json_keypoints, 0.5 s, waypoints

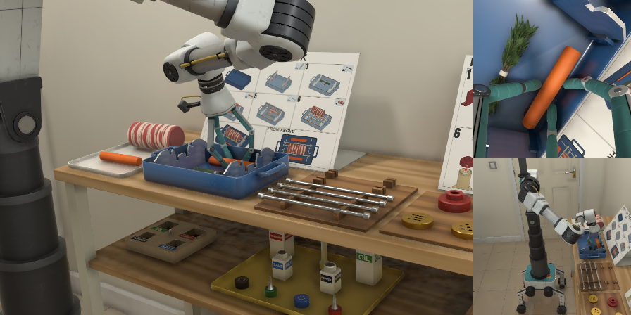R 526 -88 823, 29 2 -96, 95 6 29, 39, tips 0 -25 199, 22 13 200, -22 13 199. Base. Camera -532 -1059 1251, 71 65 -28, 66 -75 -6
{"arm": {"points": [490.5, -90.6, 937.6, 497.6, -89.8, 814.3, 553.4, -86.1, 831.4], "thumb": [0.0, -25.4, 199.2], "index": [22.3, 12.7, 199.8], "middle": [-22.4, 12.8, 199.4]}, "base": [0.0, 0.0, 0.000]}

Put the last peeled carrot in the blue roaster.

{"arm": {"points": [465.5, -68.5, 1011.4, 467.9, -75.4, 887.5, 525.8, -56.1, 903.6], "thumb": [0.0, -28.4, 200.2], "index": [23.5, 13.2, 199.8], "middle": [-24.4, 13.8, 199.4]}, "base": [0.0, 0.1, 0.000]}
